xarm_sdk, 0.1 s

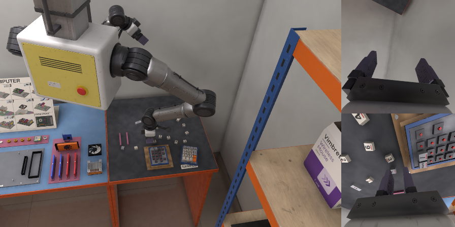R 197 -248 49, 0 0 -100, -95 -31 0, 25. L 456 -117 517, 42 -53 -74, 78 62 -1, 94. Base. Camera -838 -524 1298, 71 12 -70, 23 -97 7
right.set_servo_cartesian([196.7, -247.8, 48.8, -180.0, 0.0, -71.7])
right.set_gripper_position(226)
left.set_servo_cartesian([456.2, -117.3, 517.2, -179.4, 42.5, 129.0])
left.set_gripper_position(850)
base.move(0.0, 0.0, 0.0)

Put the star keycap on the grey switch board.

right.set_servo_cartesian([207.6, -235.2, 39.8, -180.0, 0.0, -73.2])
left.set_servo_cartesian([455.9, -117.8, 516.8, -179.3, 42.5, 129.0])
base.move(0.0, 0.2, 0.0)
